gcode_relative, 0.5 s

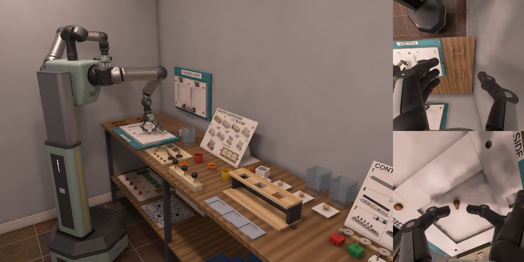R 455 -287 869, 3 -5 -100, 50 -86 6, 28, tips 0 -24 129, 23 103 129, 0 22 130, -23 100 131. L 577 191 1272, -1 0 -100, 63 77 -1, 76, tips 0 48 145, 23 -46 147, 0 -46 146, -23 -46 147. Base. Camera -1406 -1533 1619, 86 39 -32, 42 -91 0

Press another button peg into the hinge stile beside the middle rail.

T1 G91 G1 X-1.4 Y-0.4 Z-10.3 A0.0 B0.0 C0.5 S27.9
T2 G91 G1 X0.0 Y0.0 Z0.0 A0.0 B0.0 C0.0 S76.5
